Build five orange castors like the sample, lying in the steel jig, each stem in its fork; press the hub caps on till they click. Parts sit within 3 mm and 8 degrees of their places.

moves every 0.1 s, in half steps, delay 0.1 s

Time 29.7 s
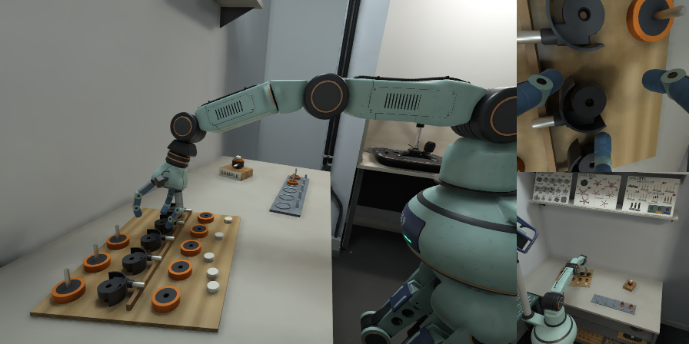C517 R438582405470594484417483554079t500453647i541524646m459524647e539498406

hold
hold
hold
Rt500506500i495497500m505497500
Rt500502500i498499500m502499500
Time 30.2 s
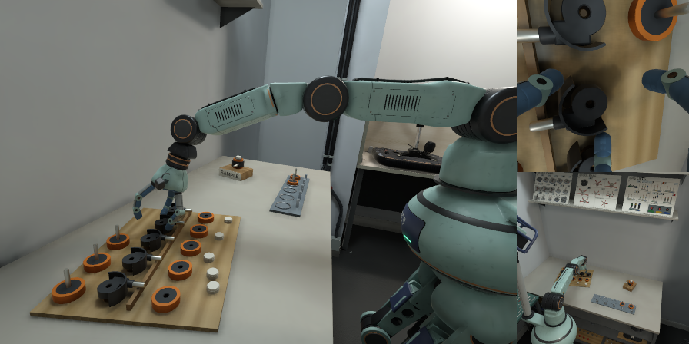C517 R438583405470594484417483554079t500453647i541524646m459524647e539498406

Rt500506499i492495499m508495499
Rt500505500i496497500m504497500
Rt500505500i496498500m504497500
Rt500499500i496498501m499500500
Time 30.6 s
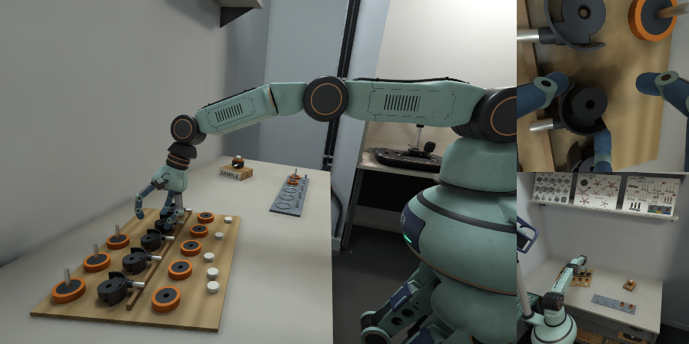C517 R438583405470594484417483554065t500459647i534520646m464521647e539498406

Rt500504499i495497499m507496499
Rt500510498i489494497m513492497
R500498500t500515497i485491495m518489495
R498486499i488493496
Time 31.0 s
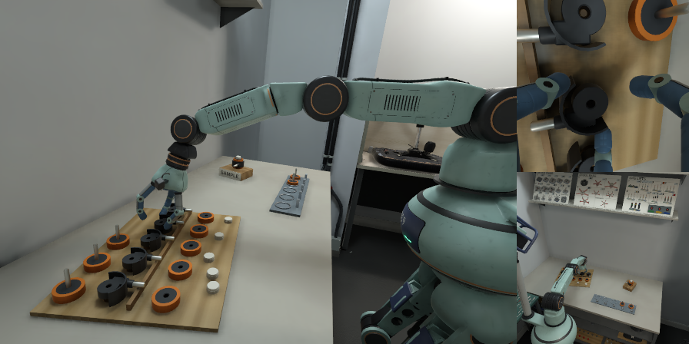C517 R438583405470594484417483554057t500460646i527515645m467521646e539497406

R500470500t500516496i491495497m517486494
R508448510t500515496i497498499m513486495
R519436522t500511498i502501502m507485497
R543450547500502500500t500508498i507504503m503486498
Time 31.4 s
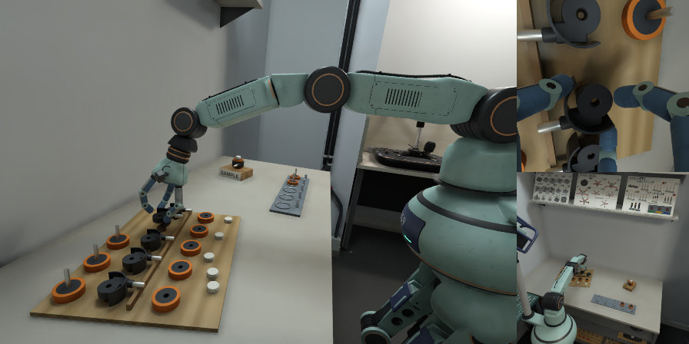C517 R439574406470594484417483554047t500462646i516509641m472523646e540485407

R564474570t500506499i508505503m501488499
R572488580501504498500t500505499i508505502m501491499
R573492583501506498500m502493499
R573496583t500508498i501500500m506490497
